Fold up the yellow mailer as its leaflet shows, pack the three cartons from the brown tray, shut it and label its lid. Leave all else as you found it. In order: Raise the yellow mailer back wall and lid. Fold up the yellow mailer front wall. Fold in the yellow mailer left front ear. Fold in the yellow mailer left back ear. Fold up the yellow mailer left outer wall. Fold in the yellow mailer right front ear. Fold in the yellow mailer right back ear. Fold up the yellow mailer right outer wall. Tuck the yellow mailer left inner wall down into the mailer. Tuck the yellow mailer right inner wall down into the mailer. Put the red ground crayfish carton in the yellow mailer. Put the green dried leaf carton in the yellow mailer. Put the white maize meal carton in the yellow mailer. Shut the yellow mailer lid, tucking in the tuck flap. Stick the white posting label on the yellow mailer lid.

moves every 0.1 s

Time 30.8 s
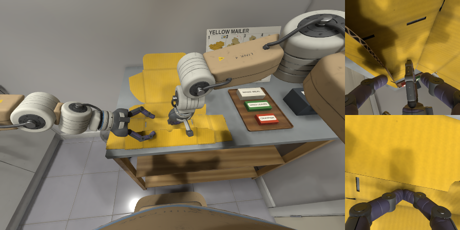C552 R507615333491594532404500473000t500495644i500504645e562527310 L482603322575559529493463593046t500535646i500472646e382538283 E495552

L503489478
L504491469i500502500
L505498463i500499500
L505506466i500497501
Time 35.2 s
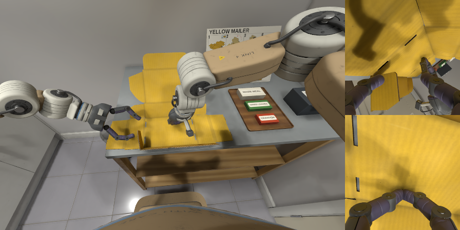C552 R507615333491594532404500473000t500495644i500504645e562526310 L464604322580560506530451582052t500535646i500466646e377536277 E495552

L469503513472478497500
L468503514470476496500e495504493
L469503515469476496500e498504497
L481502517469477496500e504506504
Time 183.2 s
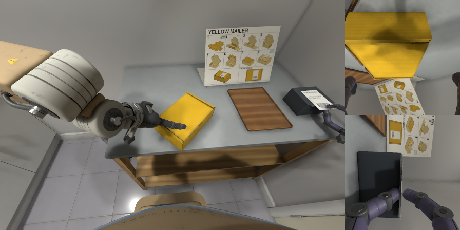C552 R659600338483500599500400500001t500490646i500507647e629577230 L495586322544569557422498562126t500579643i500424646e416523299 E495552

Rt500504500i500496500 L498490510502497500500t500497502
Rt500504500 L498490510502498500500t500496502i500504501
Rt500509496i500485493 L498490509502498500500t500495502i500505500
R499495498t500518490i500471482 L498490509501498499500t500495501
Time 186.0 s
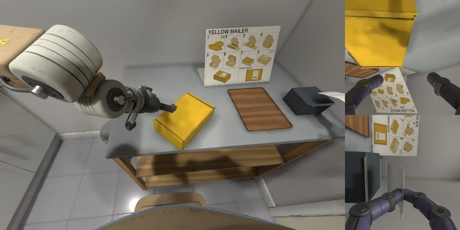C552 R660581327483500599500400500000t500495645i500505646e630571216 L494579330540567562418496557062t500544646i500465647e415520299 E495552

Lt500495500i500505500
Lt500495500i500505500
Lt500495500i500505500
Lt500495500i500505500
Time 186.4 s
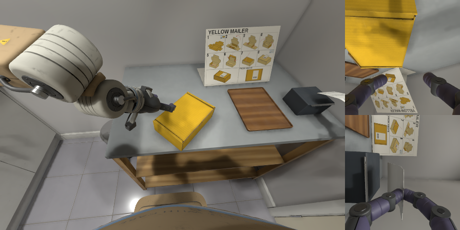C552 R660581327483500599500400500000t500495645i500505646e630571216 L494579330540567562418496557050t500538646i500471647e415520299 E495552

Lt500495500i500505500
Lt500495500i500505500
Lt500495500i500505500
Lt500495500i500505500
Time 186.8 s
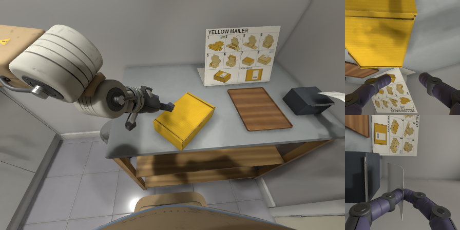C552 R660581327483500599500400500000t500495645i500505646e630571216 L494579330540567562418496557038t500531646i500476647e415520299 E495552

Lt500495500i500505500
Lt500494500i500505500
Lt500494500i500505500
Lt500494500i500505500
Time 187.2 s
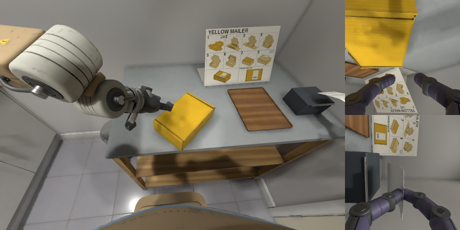C552 R660581327483500599500400500000t500495645i500505646e630571216 L494579330540567562418496557025t500524646i500482647e415520299 E495552

Lt500494500i500505500
Lt500494500i500505500
Lt500495500i500505500
Lt500494500i500505500
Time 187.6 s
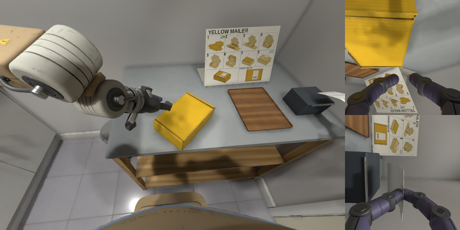C552 R660581327483500599500400500000t500495645i500505646e630571216 L494579330540567562418496557012t500517646i500488647e415520299 E495552

Lt500494500i500505500
Lt500494500i500505500
Lt500494500i500505500
R494498499499500499500 Lt500494500i500505500
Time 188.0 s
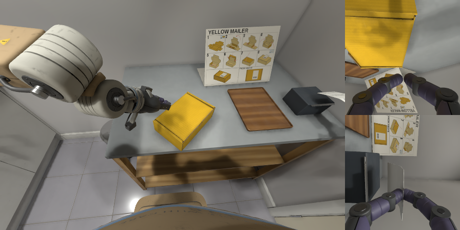C552 R660581327483500599500400500000t500495645i500505646e630571216 L494579330540567562418496557000t500509646i500494647e415520299 E495552

R480497500495498499500 L500499499t500494500i500503500
R463495501491495499500 L500500499t500494497i500509496
R444494502486492498500 L500500499t500496498i500507497
R433494504484491497500 L500500499i500506497
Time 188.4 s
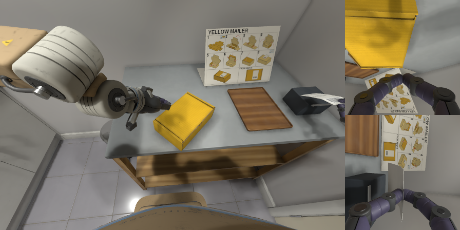C552 R641580328476516596497401516000t500495645i500505646e629569211 L494580331540567562418496557000t500507646i500494647e416520299 E495552

R430494507484489497500e509486505 L500500499t500496498i500507497
R431494512485489498500 L501501500
R432494521487489499500t500523486i500462472 Li500506497
R434495526489489501500 L501500499
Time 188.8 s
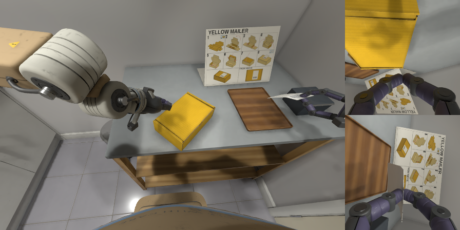C552 R612580335463536585491407535000t500494645i500505646e635562217 L495581331540567562418496557000t500507646i500495647e416521299 E495552

R434494528490489501500 L501500499
R435493527491490501500e518455558 L500501499t500497499
R433494523494489501500e512447559 L500500499i500505498
R430495518497488503500e502452558 L500500499
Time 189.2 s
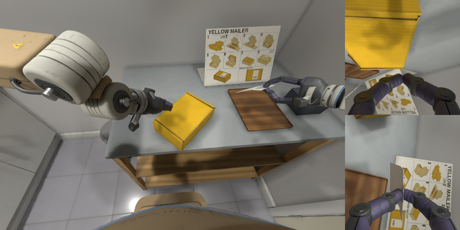C552 R584578346450545574486411544000t500494645i500505646e643544240 L496581331540567562418496557000t500507646i500495647e417522299 E495552

R429495514500488504500e494465558 L501500499t500497498
R429495510503488504500e488479555 Le502503501
R430496502505488504500e485492548 L500500499e501502501
R431496493508488505500e484499542 L501500499e500498500
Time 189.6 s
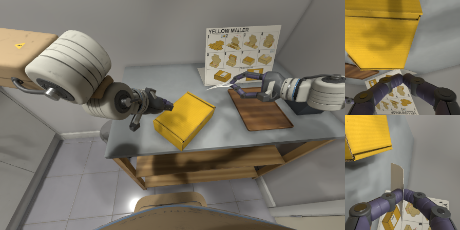C552 R554577349435539565483409538000t500494645i500505646e639534262 L496582331540567562418496557000t500508646i500495647e418522299 E495552

R433496481512488506500e484505536 L501501499e502501501
R438497472514489505500 L501501498e502503501
R441499469513490503500 L501500498
R451502473509492501500 L501500499i500504498
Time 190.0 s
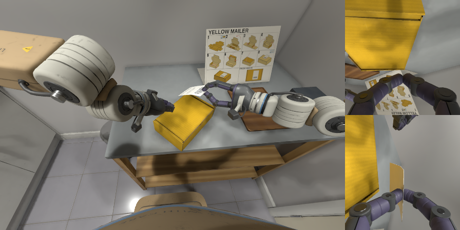C552 R528577338424525560484403520000t500494645i500505646e632537277 L497583331540567562418496557000t500508646i500495647e419522299 E495552

R469507479503494497500
R487509487499497495500 L500500499t500498499
hold
hold
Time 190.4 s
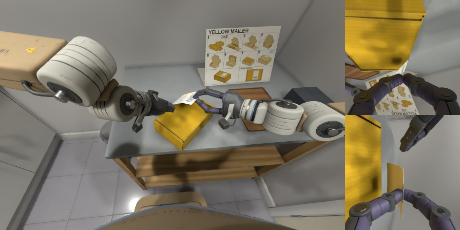C552 R523580334423528557479404519000t500494645i500505646e628540282 L497583331540567562418496557000t500508646i500495646e419522299 E495552

R499499499
R499499499500500499500
hold
hold
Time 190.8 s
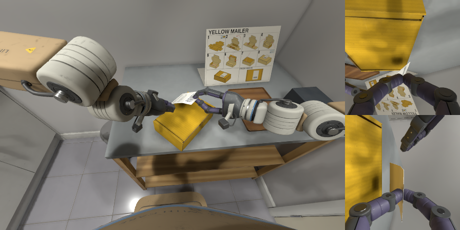C552 R523580334423529557478404519000t500494645i500505646e628539282 L497583331540567562418496557000t500508646i500495646e419522299 E495552

hold
hold
R499499498
hold
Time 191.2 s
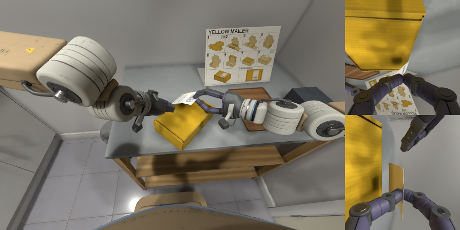C552 R523580334423529557478404519000t500494645i500505646e628539282 L497583331540567562418496557000t500508646i500495646e419522299 E495552

hold
R500510497499500499500 L506503506
R501520496 L513509513
R502521496498500499500 L516514517500501500500
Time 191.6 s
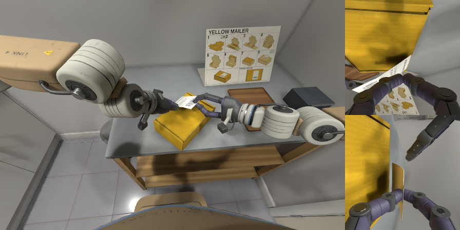C552 R523586333424531557477405521000t500494645i500505646e628542282 L501586335540567562418496557000t500508646i500495646e421525300 E495552

R503516496498500498500 L516516516
R502512496 L513517512
R502510496499500498500 L510518508
R501506497 L505516504501500499500
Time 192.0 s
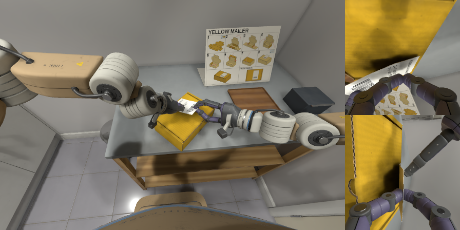C552 R524591332424534556475406523000t500494645i500505646e628544282 L507594340540568562418496558000t500508646i500495646e425532301 E495552

L502514502i500503498
L500512500
L500509499
L499505498
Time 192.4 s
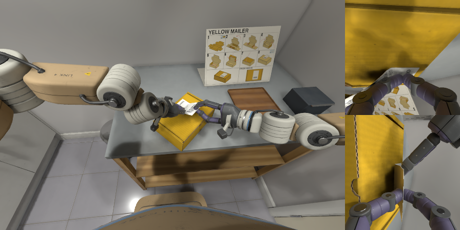C552 R525592332424534556475406523000t500494645i500504646e628544282 L507598341541567563418496557000t500507645i500494646e425537301 E495552

Lt500489494i500518491
Lt500479488i500531480
Lt500475484i500536473
Lt500475485i500536474
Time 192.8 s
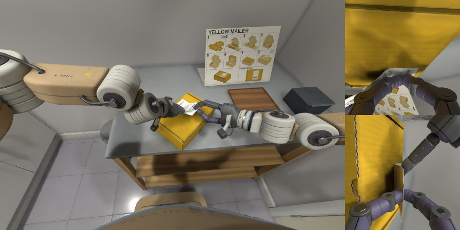C552 R525592332424534556475406523000t500494645i500504646e628544282 L507598341541566563418496557000t500506644i500496645e425537301 E495552

hold
Rt500518490i500470480 Lt500475485
Rt500506497i500489495
Rt500499500i500501500
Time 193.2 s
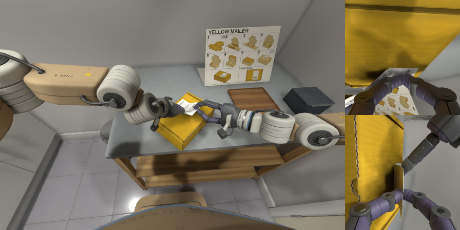C552 R525592332424534556475406523000t500493645i500505646e628544282 L507598341541566563418496557000t500506644i500496645e425537301 E495552

Rt500497500i500503500 Lt500474485i500536474
Rt500495500i500505500
Rt500491501i500510500
Rt500490501i500508500 Li500537474
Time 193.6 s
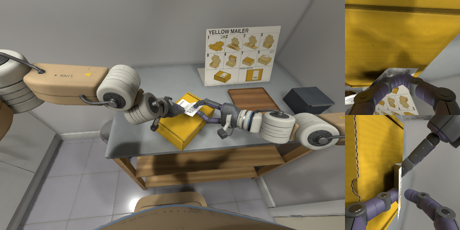C552 R525592332424534556475406523009t500486645i500512646e628544282 L507598341541566563418496557000t500505645i500496645e425537301 E495552

Rt500491501i500505500
R500498498t500494500
R506497494t500496500
R512496489t500499500
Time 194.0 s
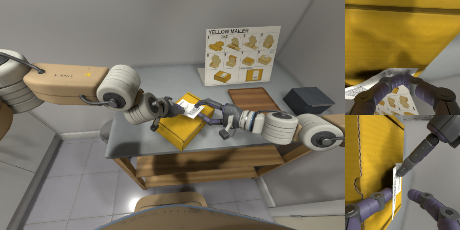C552 R527591330425534556475406523020t500478646i500515646e629544281 L507598341541566563418496557000t500506645i500496646e425537301 E495552

R516496487
R516495488t500505500 L500502498
R516493497t500506500e512497480 L503495498
R517491508e510495483 L509489498
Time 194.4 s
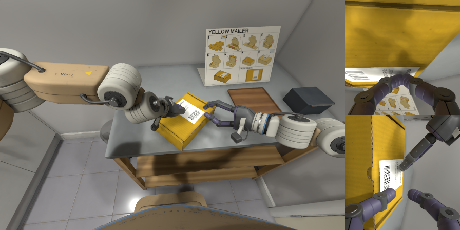C552 R534589328424534556475406523015t500483646i500515646e635543272 L508597341541567562418496558000t500505645i500496646e426537301 E495552

R522487519 L519488493t500477486i500535476e522489501
R526484526 L524495486t500476486i500536475
R525483533 L518504488t500475485i500537473
R521484537 L510510493
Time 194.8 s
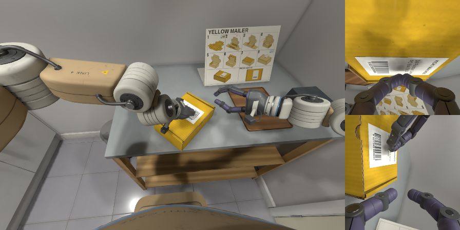C552 R544583340424534556475406523014t500485646i500515646e637539267 L516597337541567562418496558000t500505645i500496646e434534302 E495552

R513487531 L502509498
R509490523 L499505499
R505493511
R501497503
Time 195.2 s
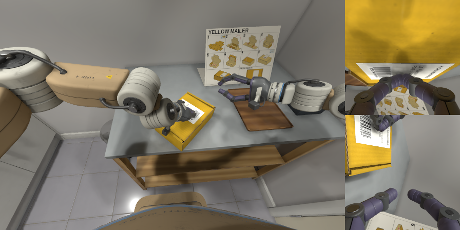C552 R548580349424534556475406523014t500485646i500515646e636537269 L517598337541566563418496557000t500505645i500496646e436536301 E495552

hold
L498501498
L498495494
L500488488
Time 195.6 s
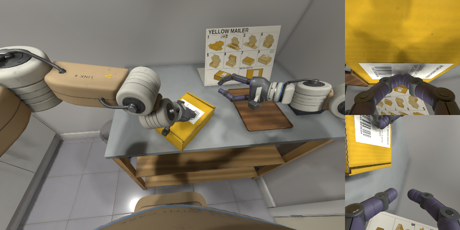C552 R548580349424534556475406523014t500485646i500515646e636537269 L517597336541567562418496558000t500505645i500496646e435536301 E495552

L512487483
L523494482
L519505488
L509512494
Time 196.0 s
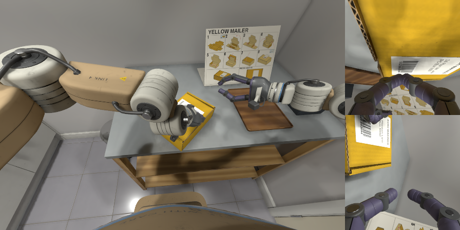C552 R548580349424534556475406523014t500485646i500515646e636537269 L524597330541567562418496558000t500505645i500496646e444535300 E495552

L501511498
L499505499
hold
hold
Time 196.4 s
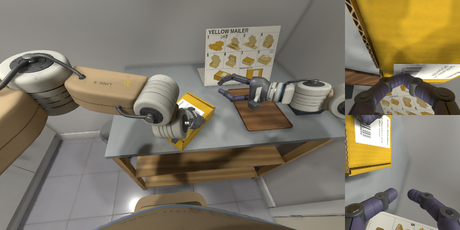C552 R548580349425534556475406523014t500485646i500515646e636537269 L524599330541566562418496558000t500505645i500496646e445537300 E495552

hold
L498501499
L498493499
L498486499
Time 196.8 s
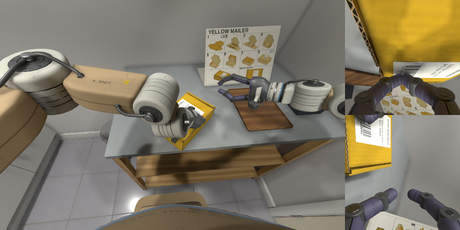C552 R548580349424534556475406523014t500485646i500515646e636537269 L524597330541567562418496558000t500505645i500495646e445537300 E495552

L499486499
hold
hold
hold
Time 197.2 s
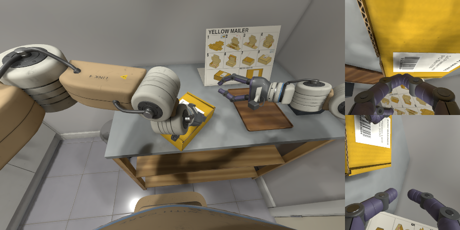C552 R548580348424534556475406523014t500485646i500515646e636537269 L524595330541567562418496558000t500505645i500495646e445535300 E495552

R503497499t500488500i500512500 L493488500t500479487i500533477
R508494499t500482500i500518500 L485476501t500498496i500510492
R514492500 L472471502t500519501i500482500e475480503
R517490500 L460470505t500526501i500470501e463472501
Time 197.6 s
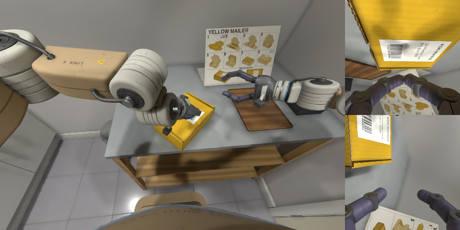C552 R552579349424534556475406523046t500468646i500531647e637537266 L516586331541567562418496558009t500516645i500490645e439530301 E495552

R519489501 L449475507t500524502e452471498
R520490501 L443480508i500483501
R519490501 L443484507
R519490501 L444485507i500498500
